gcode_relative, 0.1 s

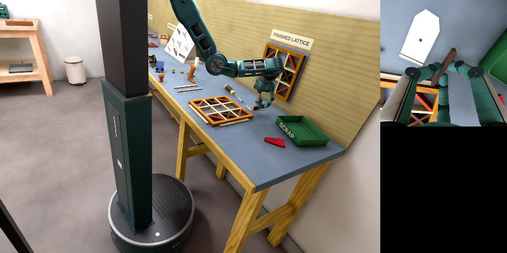R 526 -225 918, 18 -10 -98, -43 -90 1, 13, tips 0 -13 154, 14 8 154, -14 8 154. Base. Camera -420 -732 1393, 56 62 -55, 78 -62 10

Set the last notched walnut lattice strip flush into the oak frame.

G91 G1 X0.0 Y5.4 Z2.8 A-4.1 B-2.3 C8.2 S0.0
